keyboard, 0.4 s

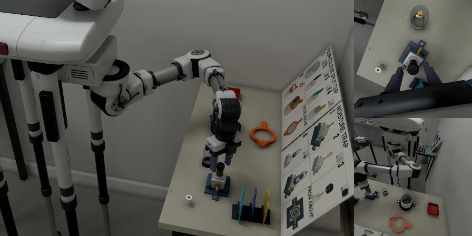R 184 937 1021, 0 100 1, 83 0 56, 50. Base. Camera 1037, 3 59 80, 100 -4 0

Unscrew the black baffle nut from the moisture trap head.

> f1 e1 x39
